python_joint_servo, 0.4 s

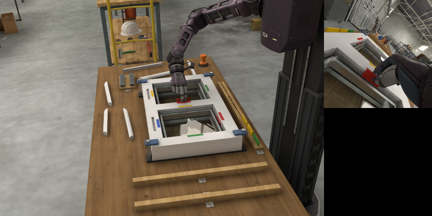R joints 57 55 -86 95 123 -30 -71, 461 -110 925, 9 29 -95, 25 92 31, 0, tips 12 32 104, 20 44 105, 6 45 106, -9 36 47, -18 35 43. Torso joints 768. Base. Camera 992 1083 1675, -29 -80 -52, -93 37 -5
arm.servo_j([0.988, 0.954, -1.499, 1.656, 2.145, -0.523, -1.231])
arm.gripper.move(0.000)
arm.move_thumb(0.012, 0.032, 0.104)
arm.move_index(0.020, 0.044, 0.105)
arm.move_middle(0.006, 0.045, 0.106)
arm.move_ring(-0.009, 0.036, 0.047)
arm.move_little(-0.018, 0.035, 0.043)
torso.move(0.768)
base.move(0.000, 0.000, 0.000)

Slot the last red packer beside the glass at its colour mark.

arm.servo_j([0.930, 0.931, -1.434, 1.630, 2.210, -0.529, -1.314])
arm.gripper.move(0.002)
arm.move_thumb(0.012, 0.029, 0.104)
arm.move_index(0.020, 0.047, 0.106)
arm.move_middle(0.006, 0.046, 0.106)
arm.move_ring(-0.009, 0.035, 0.047)
arm.move_little(-0.018, 0.034, 0.043)
